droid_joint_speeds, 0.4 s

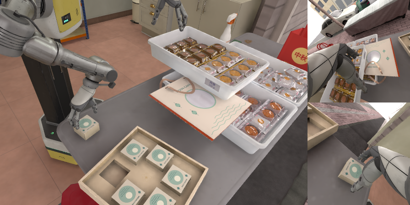R joints 80 77 -111 114 -104 87 -10, 405 -432 72, 1 1 -100, -40 -92 -2, 93, tips 10 -4 134, 26 105 135, 7 106 136, -11 44 71. L joints 111 26 -76 69 -103 82 -112, 663 -121 410, 0 0 -100, -100 0 0, 104, tips 9 10 133, 25 -112 135, 6 -113 135, -11 -113 131. Torso joints 683. Camera 805 -979 754, -14 73 -67, 97 25 7

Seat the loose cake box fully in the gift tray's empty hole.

[-0.01, 0.03, -0.01, -0.01, -0.03, 0.01, -0.03, 0.10, 0.000, 0.000, 0.000, 0.000, 0.000, 0.000, 0.000, 0.000, 0.000, 0.000, 0.000, 0.000, 0.00, 0.00, 0.00, 0.00, 0.00, 0.00, 0.00, 0.00, 0.000, 0.000, 0.000, 0.000, 0.000, 0.000, 0.000, 0.000, 0.000, 0.000, 0.000, 0.000, 0.000]
